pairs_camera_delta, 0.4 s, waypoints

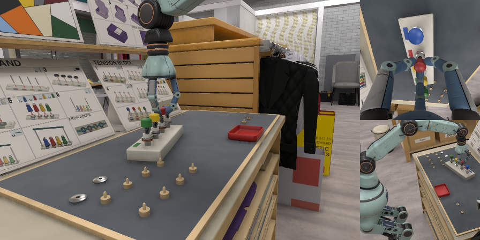R -55 -30 692, 3 98 21, 65 14 -75, 21, tips 0 -18 146, 16 9 146, -16 9 147. Base. Camera 221, -4 -98 -21

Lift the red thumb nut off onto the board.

position x=+2 y=-16 z=-4 rotation rx=+0.0 ry=+0.1 rz=+0.1 grip=-15 thumb thumb_x=+0 thumb_y=+8 thumb_z=-3 index index_x=-11 index_y=-6 index_z=-5 middle middle_x=+13 middle_y=-6 middle_z=-6 | base forward=+0 left=+0 turn_left=+0.0
